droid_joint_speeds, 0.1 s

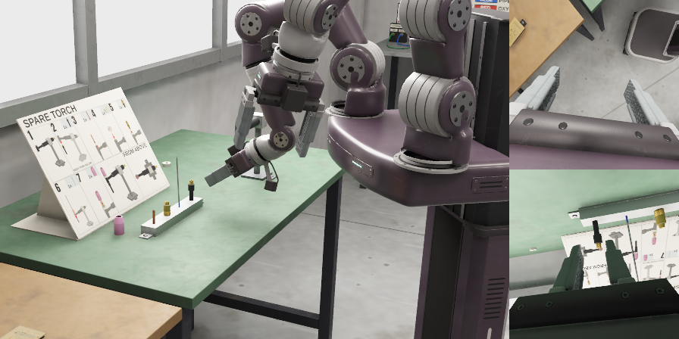R joints 36 33 65 107 -1 -79 0, 342 -387 870, 67 -47 -57, 58 82 0, 34. L joints 22 10 -10 129 22 48 54, 371 248 1137, 17 -23 -96, -98 -3 -17, 94. Torso joints 758. Base. Camera 662 1321 1445, -23 -93 -30, -97 23 3

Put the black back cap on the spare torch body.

[-0.07, 0.26, -0.11, -0.33, 0.06, 0.18, 0.03, 0.64, -0.01, 0.00, 0.00, -0.01, 0.00, 0.00, 0.01, 0.00, 0.000, 0.000, 0.000, 0.00]
